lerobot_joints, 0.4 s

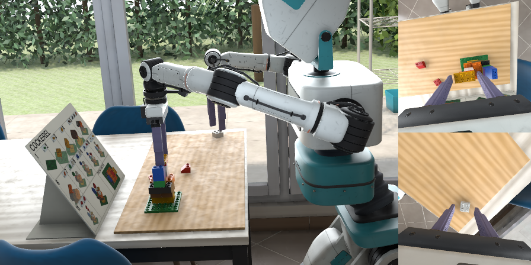R joints 126 93 -117 90 -92 99 -32, 350 -589 55, 0 0 -100, 48 -88 0, 60. L joints 112 -9 -107 47 -60 90 49, 527 -56 136, 0 0 -100, 7 100 0, 76. Torso joints 227. Base. Camera 387 1606 733, 1 -95 -30, -100 1 -7
{"right_j1.pos": 125.5, "right_j2.pos": 93.3, "right_j3.pos": -116.7, "right_j4.pos": 89.8, "right_j5.pos": -92.2, "right_j6.pos": 98.8, "right_j7.pos": -31.7, "right_grip.pos": 47, "left_j1.pos": 111.8, "left_j2.pos": -9.0, "left_j3.pos": -107.3, "left_j4.pos": 47.4, "left_j5.pos": -60.2, "left_j6.pos": 90.3, "left_j7.pos": 49.1, "left_grip.pos": 59, "t1.pos": 227.1, "forward.pos": 0.0, "left.pos": 0.0, "turn_left.pos": 0.0}

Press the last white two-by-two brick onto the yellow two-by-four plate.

{"right_j1.pos": 125.5, "right_j2.pos": 93.3, "right_j3.pos": -116.7, "right_j4.pos": 89.9, "right_j5.pos": -92.2, "right_j6.pos": 98.8, "right_j7.pos": -31.6, "right_grip.pos": 47, "left_j1.pos": 113.9, "left_j2.pos": -8.1, "left_j3.pos": -106.2, "left_j4.pos": 47.5, "left_j5.pos": -59.5, "left_j6.pos": 92.4, "left_j7.pos": 48.9, "left_grip.pos": 59, "t1.pos": 227.2, "forward.pos": 0.0, "left.pos": 0.0, "turn_left.pos": 0.0}
